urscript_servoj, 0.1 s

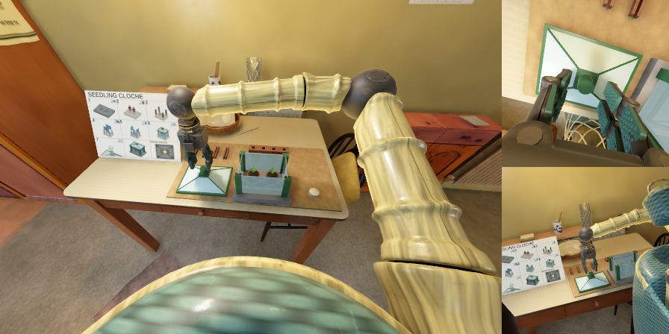R joints 104 6 86 103 103 85 -85, 566 238 877, 0 0 -100, 0 -100 0, 50. Torso joints 471. Camera 130 7 1321, 69 7 -72, 9 -100 0
servoj([1.8174, 0.1092, 1.5046, 1.7949, 1.7989, 1.4808, -1.4791])
rq_move(141)
set_torso([0.471])

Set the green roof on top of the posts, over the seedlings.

servoj([1.8045, 0.1080, 1.4894, 1.7993, 1.7827, 1.4664, -1.4756])
